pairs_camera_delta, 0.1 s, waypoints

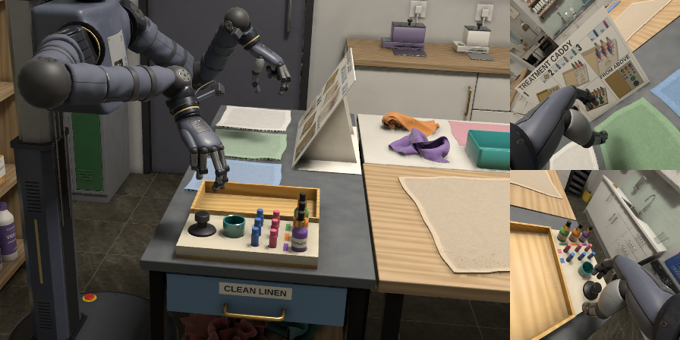R -100 19 1435, -1 94 35, 61 28 -74, 57, tips 15 11 124, 24 83 126, 7 83 125, -10 40 66, -21 39 59. L 42 -236 1951, -3 94 33, -99 -8 14, 54, tips 15 -13 124, 24 -82 125, 6 -83 125, -10 -40 66, -22 -39 60. Base. Camera 689, 4 -93 -38

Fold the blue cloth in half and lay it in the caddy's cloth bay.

R: position x=+7 y=-12 z=+35 rotation rx=+0.8 ry=-7.6 rz=-3.2 grip=-1 thumb thumb_x=+0 thumb_y=+0 thumb_z=+0 index index_x=+0 index_y=+0 index_z=+0 middle middle_x=-1 middle_y=+0 middle_z=+0 ring ring_x=+0 ring_y=+1 ring_z=-1 little little_x=-1 little_y=+0 little_z=+0 | L: position x=-13 y=+20 z=-25 rotation rx=-1.3 ry=+0.9 rz=+0.4 grip=+4 thumb thumb_x=+0 thumb_y=+3 thumb_z=+0 index index_x=+0 index_y=-2 index_z=+0 middle middle_x=+0 middle_y=+0 middle_z=+0 ring ring_x=+0 ring_y=+0 ring_z=+0 little little_x=+0 little_y=+0 little_z=+1 | base forward=+0 left=+0 turn_left=+0.0
